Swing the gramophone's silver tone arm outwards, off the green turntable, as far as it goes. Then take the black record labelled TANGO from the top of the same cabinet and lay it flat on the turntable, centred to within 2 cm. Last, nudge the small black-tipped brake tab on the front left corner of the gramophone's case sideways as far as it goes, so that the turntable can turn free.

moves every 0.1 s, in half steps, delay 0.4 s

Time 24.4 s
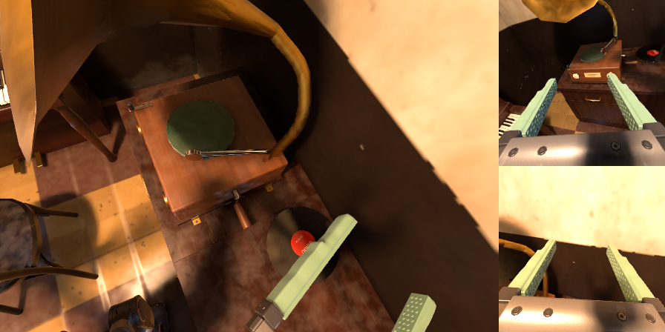C567 R536553249571508570569510429080e432539245 L364585238564529571569519430080e281623181

hold
R500506506502496501500
R498516514504492502500
R498534532507484503500
R494552550511476505500
R490566565515470506500
R486578574518470508500
R478582579520476510500
R470580581518484514500
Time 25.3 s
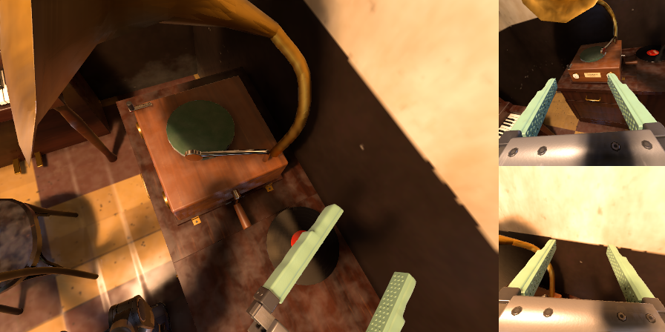C567 R535558255564506576575514436080e435538245 L363585238564529571569519430080e282623181

R462578580514492519500
R455580577505498524500
R446582573495502526500
R438582565487506527500
R432584558477506525500
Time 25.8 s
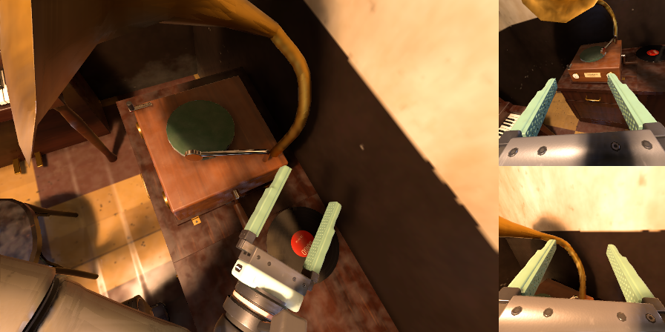C567 R530579276547496588584531456080e448538246 L364585238564529571569519430080e281623181

R426584552470506520500
R424588546465506516500
R425590540462504512500
R426590536462502508500
R423592533459500505500
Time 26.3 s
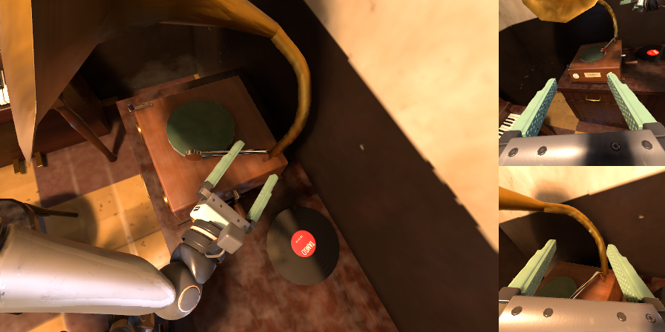C567 R514601294549516586574545449080e434542249 L364585238564529571569519430080e282623181

R423590528459500500500
R422586526459502494500
R425580523463502491500
R438574519468500489500
R462566523476500490500
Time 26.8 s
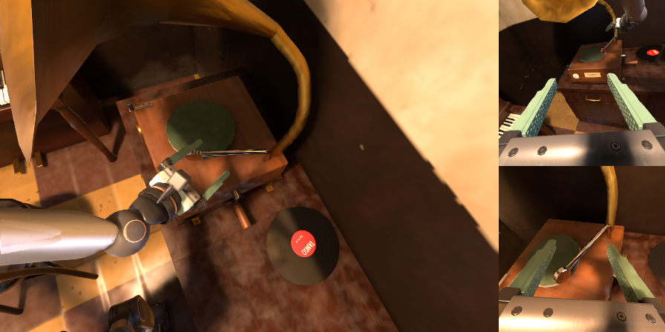C567 R493625305549548573569529434080e412549247 L364585238564529571569519430080e282623181

R487556527483500493500
R508546527491500496500
R521536526
R521526522
R515516515
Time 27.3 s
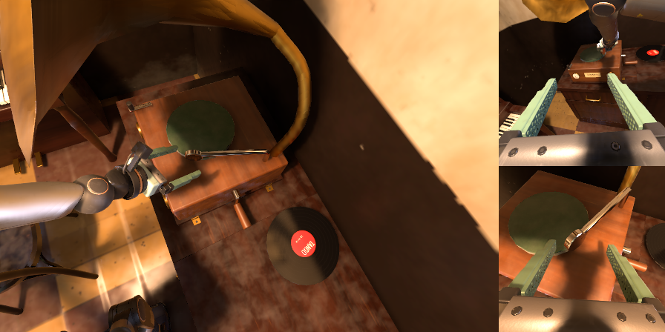C567 R477645312555562556570503428080e398562246 L364585238564529571569519430080e282623181

R508508508
hold
hold
R501498498500500500468
R504498495
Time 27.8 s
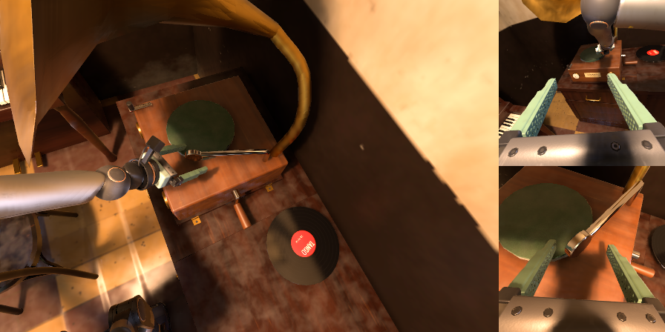C567 R481653318556563554570500428080e402570253 L364585238564529571569519430080e281623181

R511496489
R518494477
R525492467
R526494463
R523496460
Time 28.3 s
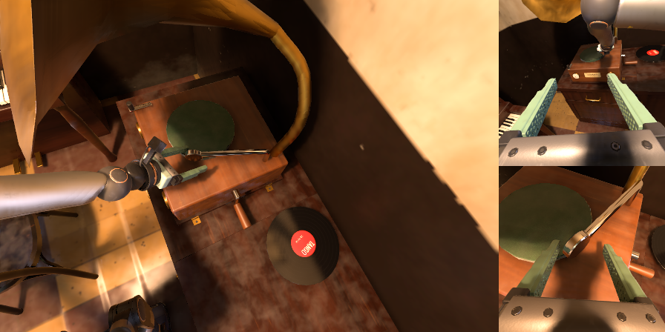C567 R482653317556563554570500428063e402570254 L364585238564529571569519430080e282623181

R520498458
R520498458
R518500462
R518500468
R515500474
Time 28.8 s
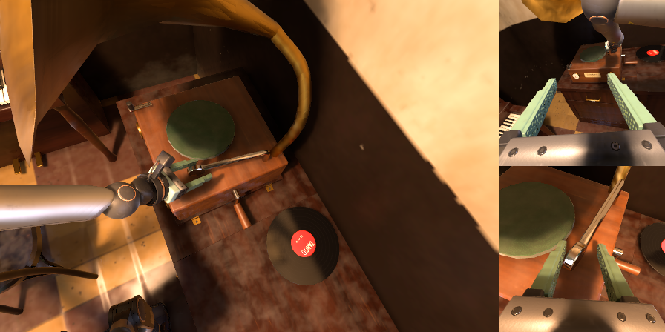C567 R488651308556563554570500428048e403568254 L364585238564529571569519430080e281623181

R512500481
R510500487
R508500490
hold
hold
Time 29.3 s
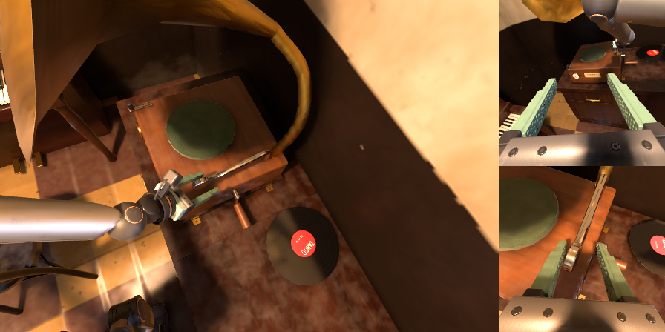C567 R492651299556563554570500428048e405568254 L364585238564529571569519430080e282623181

R503500493
R499496493
R490484487
R479470483
R478458475502504505500
R487456473505508513500
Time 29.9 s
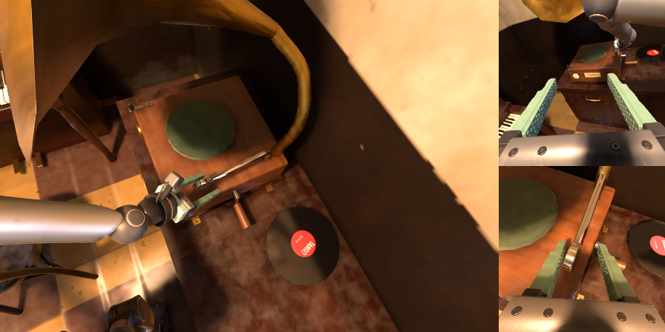C567 R492651299555563555570500429049e405568255 L363585239564529571569519430080e281623181

R514466471508514523500
R538478471513520531500
R560494471522524540500
R571508471528526542500e659446508
R577524467532528542500e664474508
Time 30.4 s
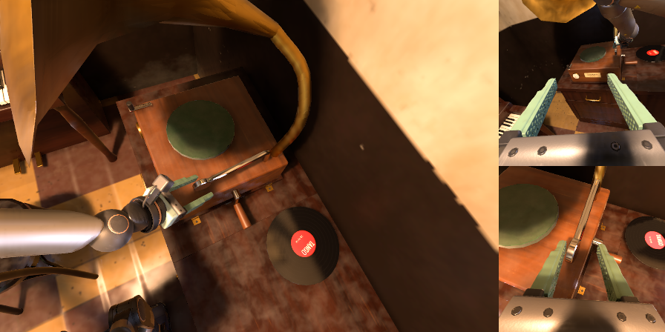C567 R488643294554564554568505426048e404557248 L363585238564529571569519430080e282623181

R576534464538530540500
R573546455540532534500
R571556450541534526500
R568564442542538520500
R566570435541540515500
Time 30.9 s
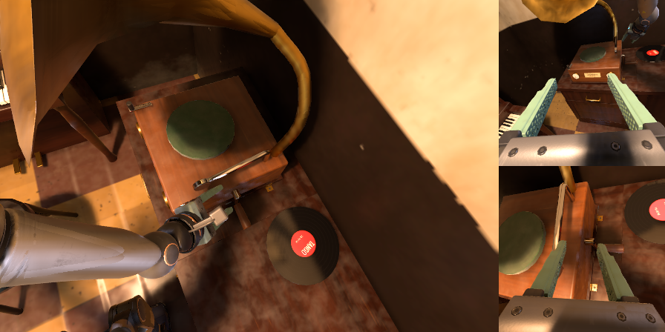C567 R504643285542570558542542419048e441540248 L364585238564529571569519430080e281623181

R562572429542540509500
R558574424543540505500
R553574420544540503500
R547572418543540501500
R540566426538536497500
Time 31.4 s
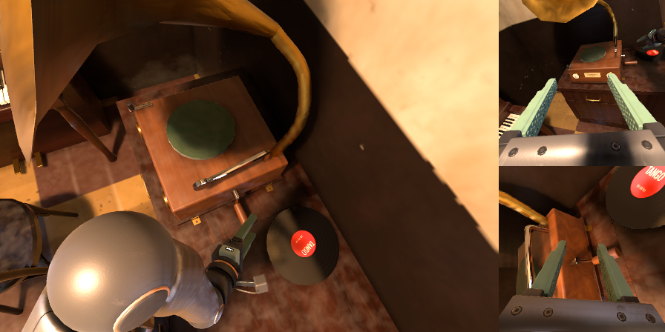C567 R523660270547556568502577436048e483557248 L364585238564529571569519430080e282623181

R534560439532530496500
R529548462522522499500
R523536481513514499500
R515524495
R508514501
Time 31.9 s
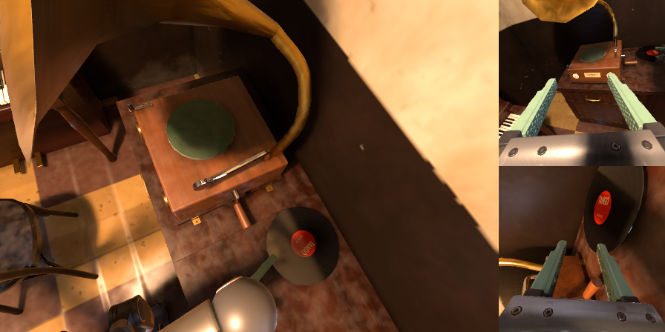C567 R536679249571530564484595474048e509594232 L364585238564529571569519430080e281623181

R503506503500500500500
hold
hold
R500500500
hold
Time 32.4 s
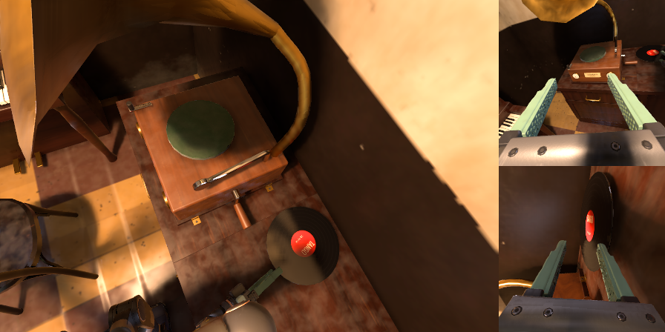C567 R542688244578521558483598487048e511606224 L364585238564529571569519430080e281623181

R500506500
R502512501
R501518503
R500526504
R500528504
R502528505
R508522508
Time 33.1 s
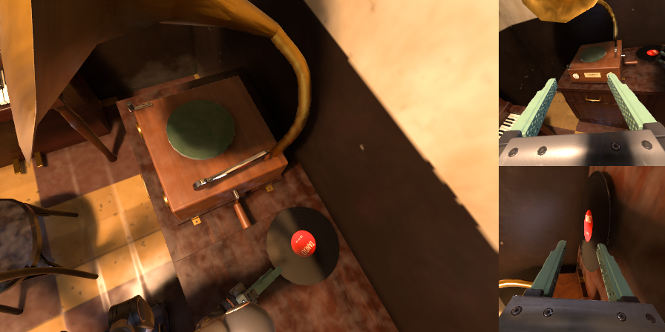C567 R542690244578521558483598487048e511608224 L364585238564529571569519430080e282623181

R513514510
R516506513
R518500514
R520500515
R518500514
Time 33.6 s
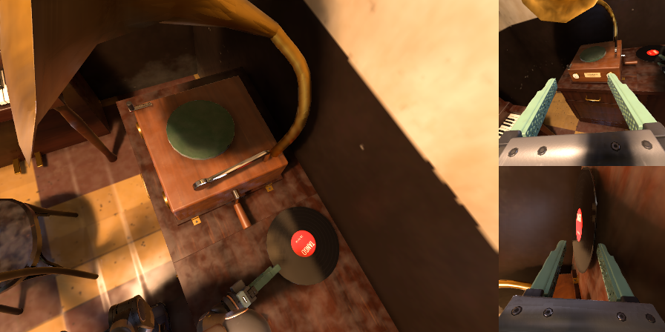C567 R543696246578521558483598487048e511614221 L364585238564529571569519430080e282623181

R513500510
R508500506
hold
R502500501
hold
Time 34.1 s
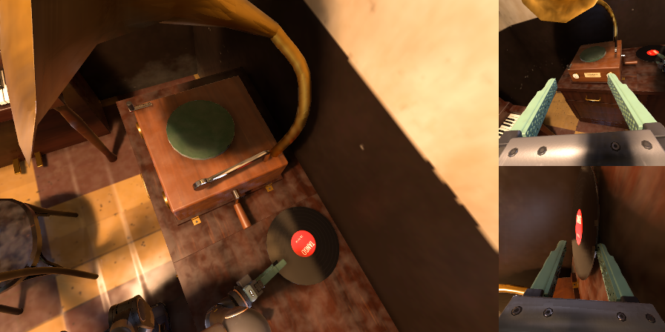C567 R547697250578521559483598487048e511613221 L364585238564529571569519430080e281623181

hold
R500500500500500500460
R500500500500500500460
R500500500500500500460
R500500500500500500466
hold
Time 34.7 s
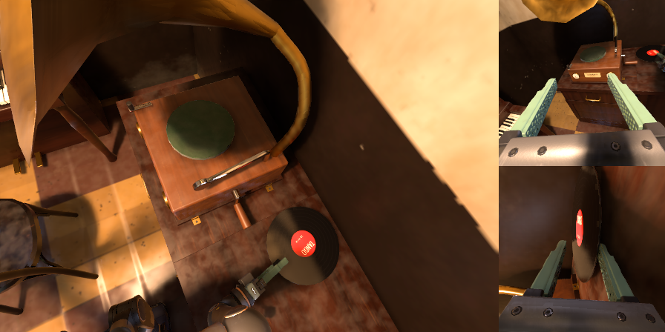C567 R549697250578521558483598487047e511613221 L364585238564529571569519430080e281623181

hold
hold
hold
R498506499
R498502499498500504500
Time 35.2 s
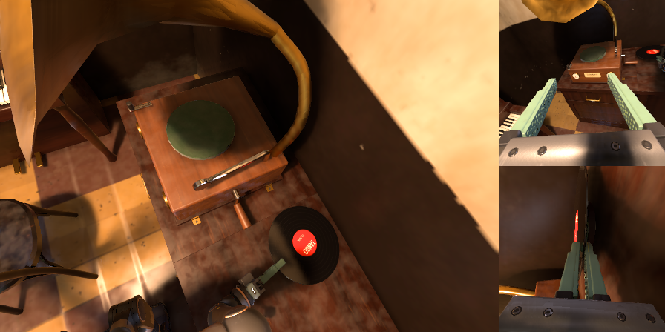C567 R549697250578521558483598487005e511613221 L364585238564529571569519430080e282623181

R498498499
R496490498
R495478496497500503500
R498460495501502498500
R502440494506506492500
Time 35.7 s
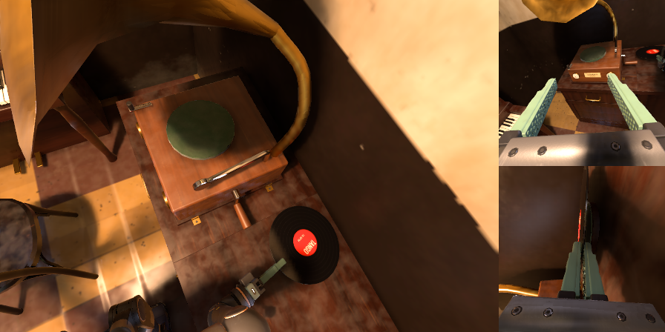C567 R549696251579518559486598489003e511613221 L363585238564529571569519430080e281623181

R511422485510516487500
R517410475510530487500
R525404467506542490500
R529398462503550493500
R530392460502556494500
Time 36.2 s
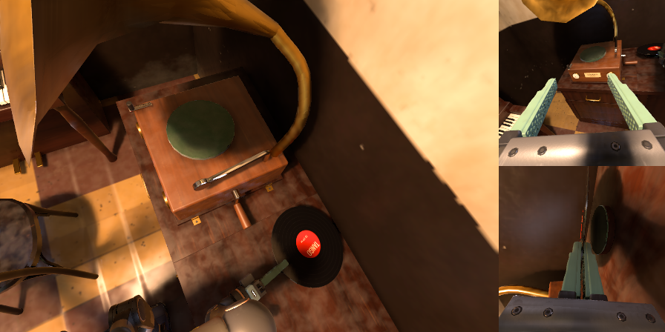C567 R549685249582516556487599491003e511606225 L364585238564529571569519430080e281623181

R528386464502558496500
R527384477502556496500e441386536
R525382491500556496500e426394536
R521384513500556496500e429412524
R515388532500554496500e438438519
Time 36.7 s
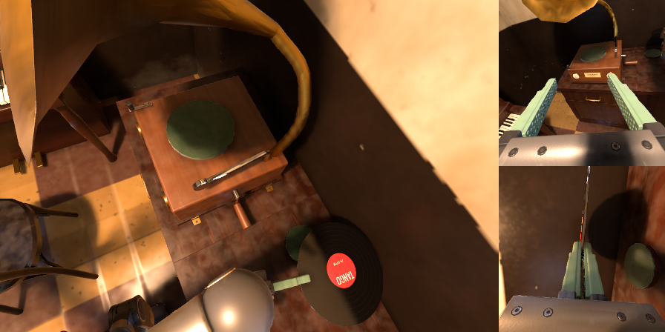C567 R556658239599510514491600499003e505584237 L364585238564529571569519430080e282623181

R505400550500552496500e462470514
R490412565500552496500e486502514
R474432573501550498500e490528528
R459450578498544499500e469550559
R442470586498532499500e439562578
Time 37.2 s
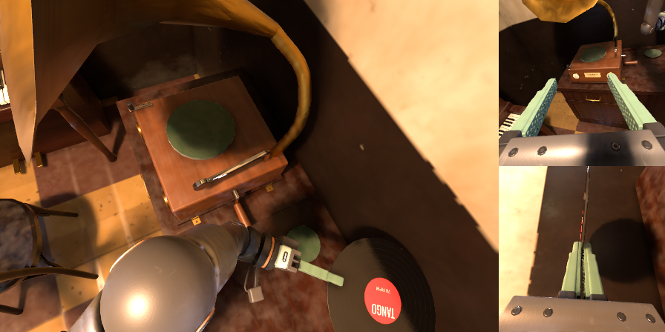C567 R562627241592507460493600503003e488557244 L364585238564529571569519430080e282623181

R429488592499522497500e424574579
R418504592499510497500e419576570
R414516586e415574558
R410524580497494497500e413574546
R407532576497488497500e414570534
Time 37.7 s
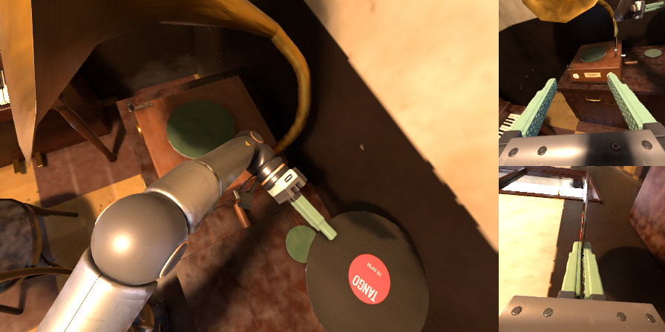C567 R551612262566507426495600506003e479566256 L364585238564529571569519430080e281623181

R408536570495484496500e416564519
R406536565497482497500e419560512
R402534559497478497500e418550505 Le500500500
R398532557497476497500e421538497
R395530554496472498500e423522492
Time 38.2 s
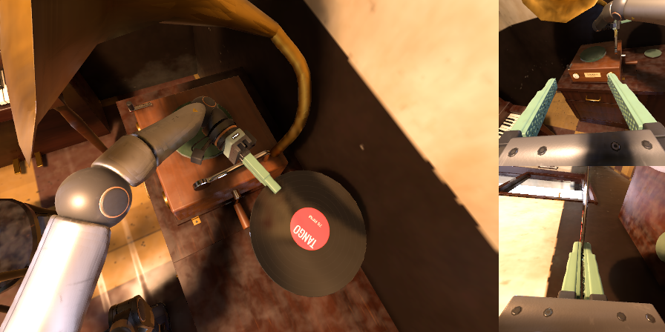C567 R527618285568506427497600505003e457586270 L364585239564529571569519430080e282623181

R394528551498468499500
R396524552501462498500
R399524555501456498500
R405520562501450498500
R413520563499446497500
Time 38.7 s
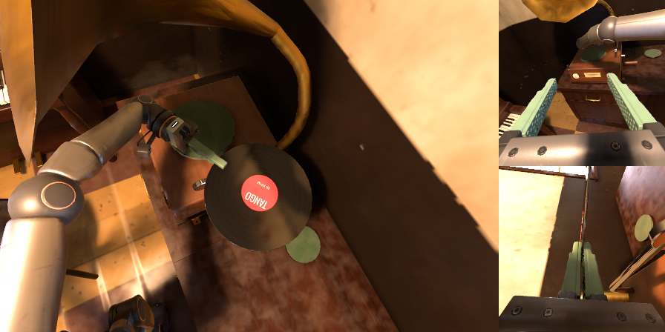C567 R499627302584503445497600502003e434597271 L364585239564529571569519430080e282623182

R424522563499444497500
R431526566500444500500
R438536565500446500500
R445550559500450500500
R457558547497460501500
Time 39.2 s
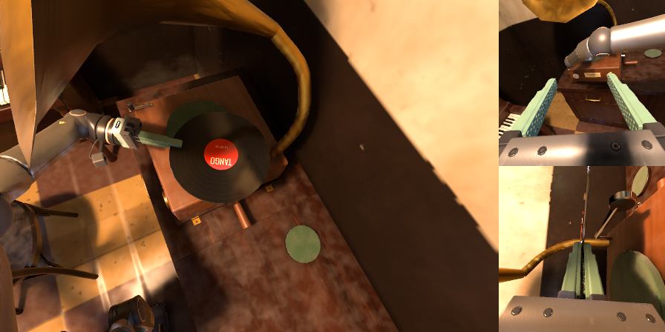C567 R473633318599502489498600501003e411597264 L364585238564529571569519430080e282623181

R468558534499470502500
R483552519500484500500
R492546508500494500500
R499532502
R501520498
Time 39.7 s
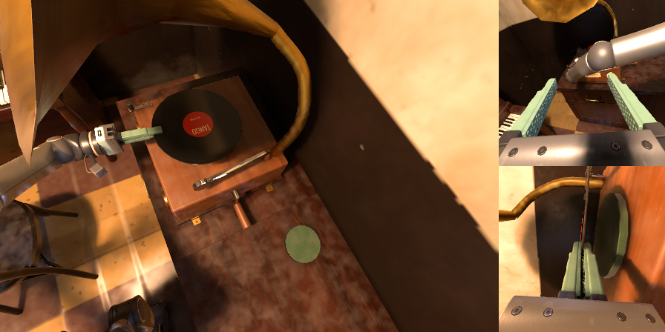C567 R458646335594504535496600499003e399601256 L364585238564529571569519430080e282623181

R501508498501500498500
hold
hold
hold
R502502501
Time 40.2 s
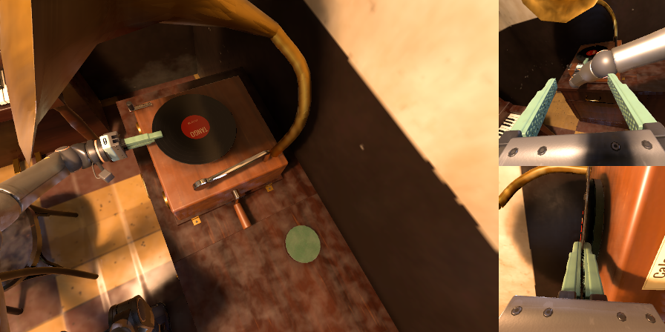C567 R457655336592505540496600499003e401609256 L364585238564529571569519430080e281623181

R504508502
R504510500
R504510500
R504512500
R504514500
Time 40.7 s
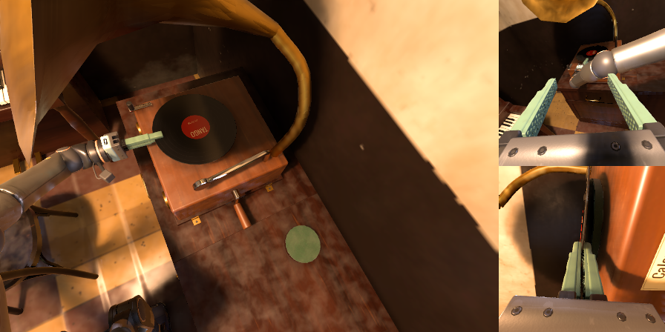C567 R457656337592504540496600499003e401610256 L364585238564529571569519430080e282623181

R502514501
R502516501
R501516503
R502516501
R500500500500500500500
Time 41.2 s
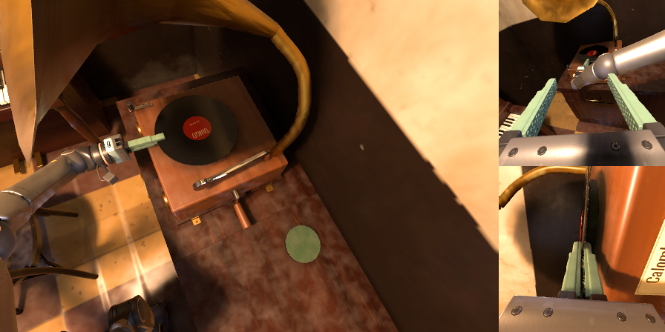C567 R458658336592501540499600500003e403613256 L364585238564529571569519430080e282623181

hold
hold
hold
hold
R499502502499500502500
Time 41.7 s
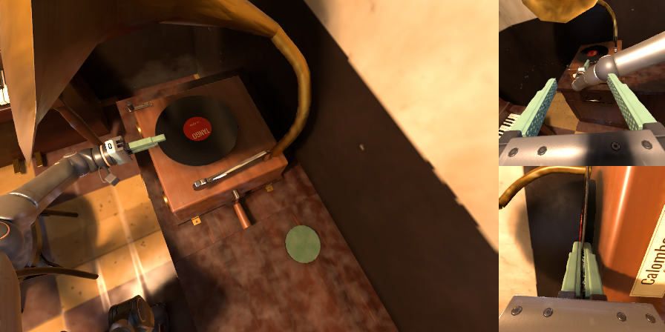C567 R458659336592499540501600501003e405616256 L364585238564529571569519430080e282623181

R499502502498500504510
hold
R500502500
hold
hold
